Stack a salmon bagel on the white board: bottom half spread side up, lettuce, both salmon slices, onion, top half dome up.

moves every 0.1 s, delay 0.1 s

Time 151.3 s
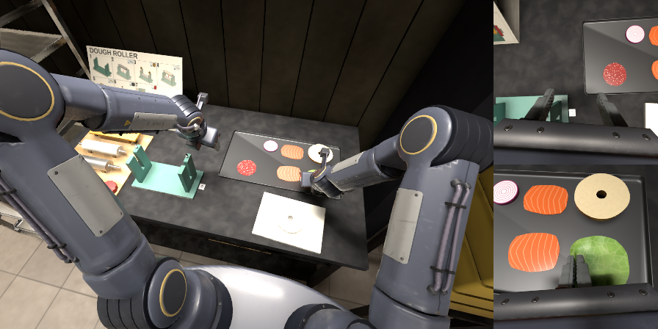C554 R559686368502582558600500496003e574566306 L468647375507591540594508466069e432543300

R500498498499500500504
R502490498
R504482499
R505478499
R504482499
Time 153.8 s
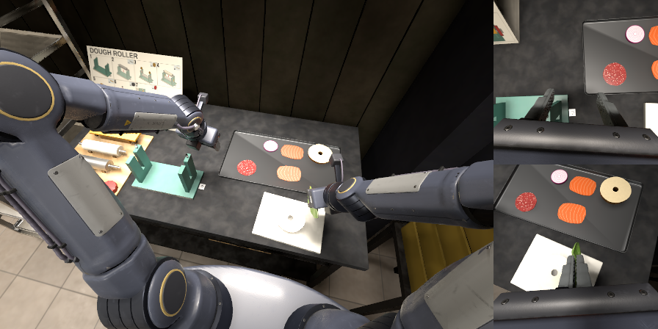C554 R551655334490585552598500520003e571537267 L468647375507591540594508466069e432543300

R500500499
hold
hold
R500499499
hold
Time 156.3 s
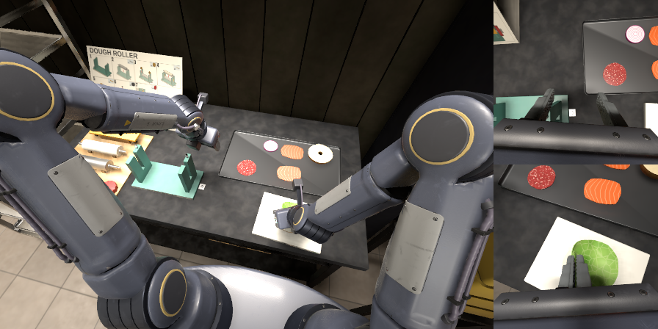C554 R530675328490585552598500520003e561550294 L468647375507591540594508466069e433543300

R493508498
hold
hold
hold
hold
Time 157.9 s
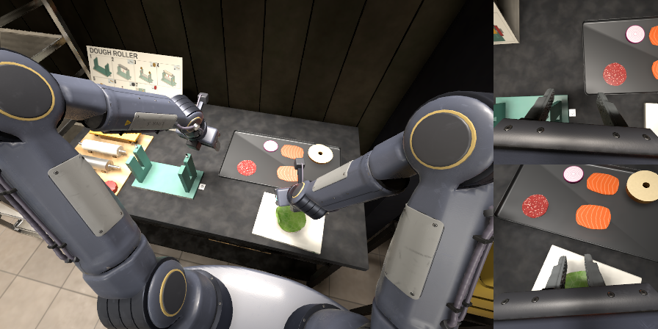C554 R533668344493583556599500513028e559547289 L468647375507591540594508466069e433543300

R508500518502503500500e500505506
R504499508501501500497e497502502
hold
hold
hold
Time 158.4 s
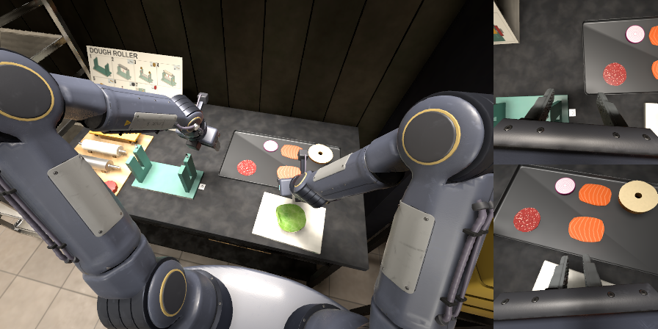C554 R536668351494582558600500510022e559549292 L468647375507591540594508466069e433543300

R499504507
R497509517
R495515530500500500497
R494519539
R493522543
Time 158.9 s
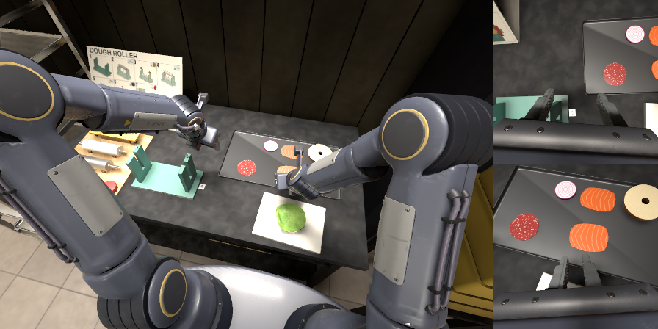C554 R535673360494582557600500510022e557553297 L468647375507591540594508466069e433543300

R492523541
R495521527501501500500
R497520513
R500515503
R500511500
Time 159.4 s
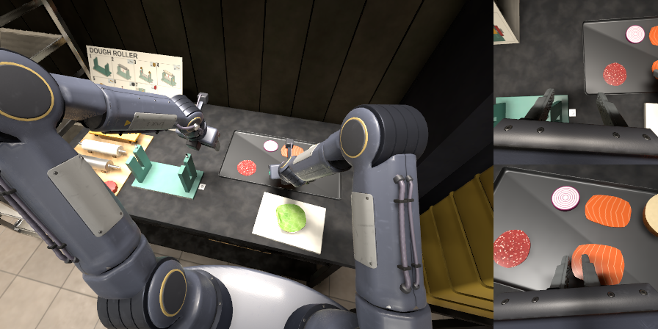C554 R532684375495582558600500509019e551566308 L468647375507591540594508466069e433543300

hold
R500502499
R500502499500499500497
hold
R500502499499500501500
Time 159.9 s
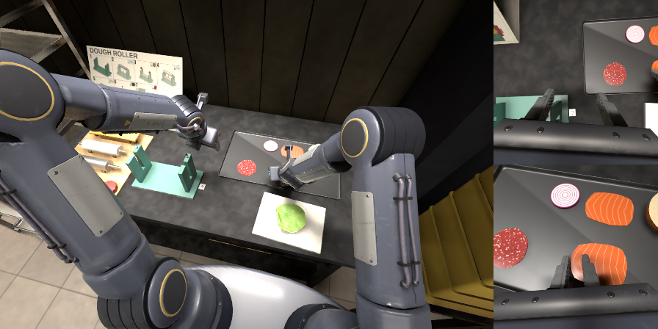C554 R532686375495581558600499509019e552568310 L468647375507591540594508466069e433543300

hold
hold
R499502498500500500497
hold
R499502498500500501497
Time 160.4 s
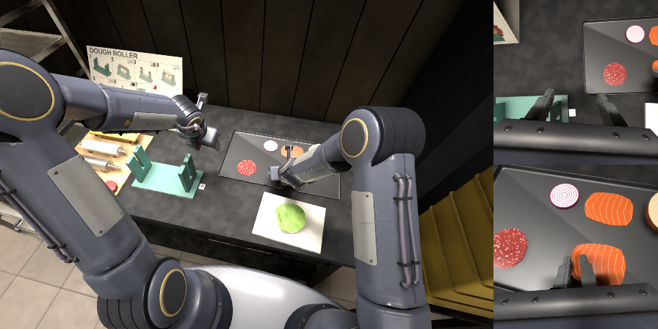C554 R532686375495581558600499509013e552568310 L468647375507591540594508466069e433543300

hold
R500502498499499500497
R499502498499499500500
R499502498499500500497
hold
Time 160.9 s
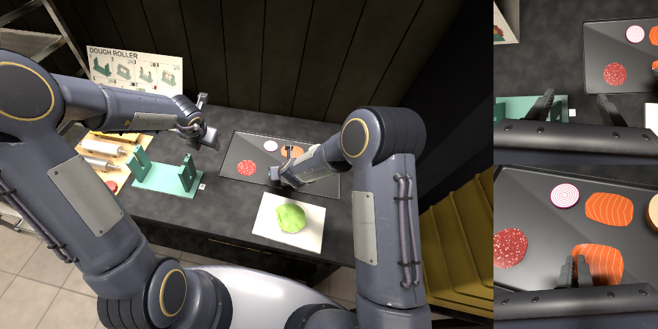C554 R532686375495581558600500509003e552568310 L468647375507591540594508466069e433543300

R500502498500500501504
R501497498e498498498
R503489499e494490493
R505480499e493485489
R506477499e495483488
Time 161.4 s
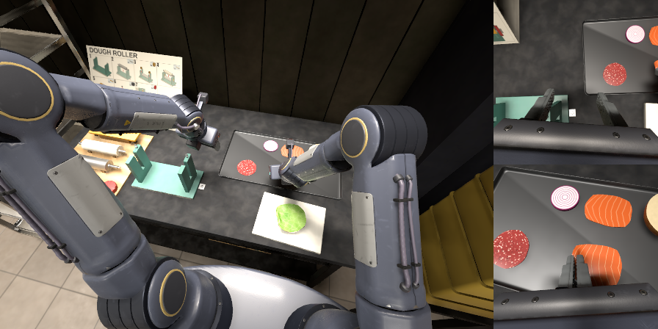C554 R533683375494581558600500509003e551567308 L468647375507591540594508466069e433543300

R504482499e495487490
Re497494495
hold
hold
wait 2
R500490499
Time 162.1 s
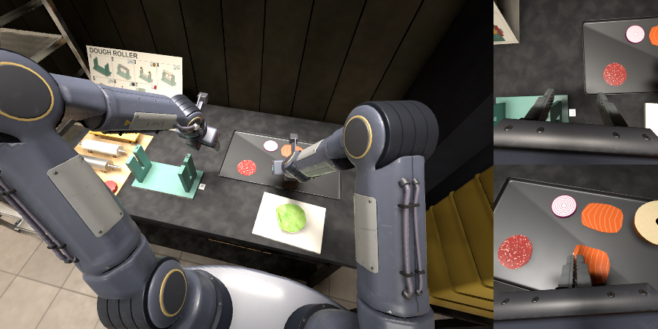C554 R534678375494581558600500509003e550562305 L468647375507591540594508466069e433543300

R500478499
R500463498499499500500
R501455496
R505453485499498499500
R511463470499498499500
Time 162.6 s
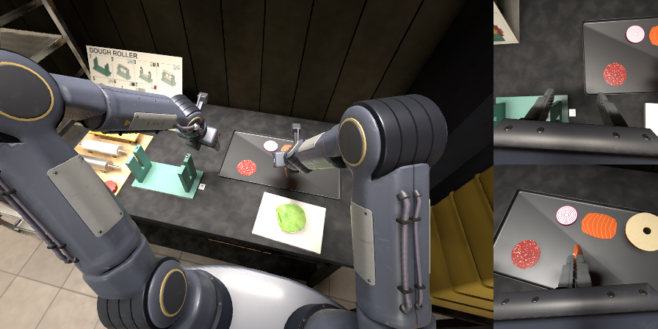C554 R534664375494582557600501510003e542553295 L468647375507591540594508466069e433543300

R516479457499497500500
R519494449498497500500
R521503445498497500500
R519504445498496499500
R519503446498496499500
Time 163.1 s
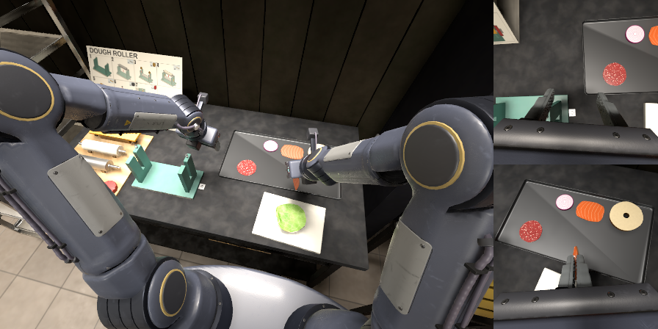C554 R541655354492583555599500515003e554541280 L468647375507591540594508466069e433543300

R517503451498497500500
R514502461498498500500
R509502474499498500500
R504501487
hold
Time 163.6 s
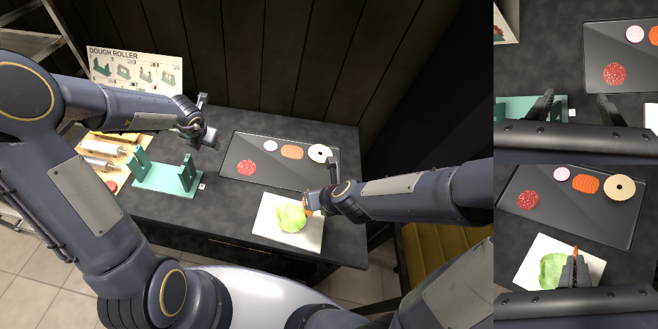C554 R549656333489584553598500520003e572538269 L468647375507591540594508466069e432543300

hold
hold
hold
hold
hold
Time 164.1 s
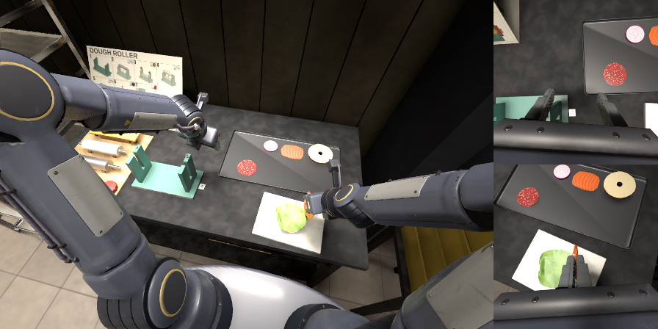C554 R549657331489584552598500520003e573538268 L468647375507591540594508466069e433543300

hold
hold
hold
hold
hold
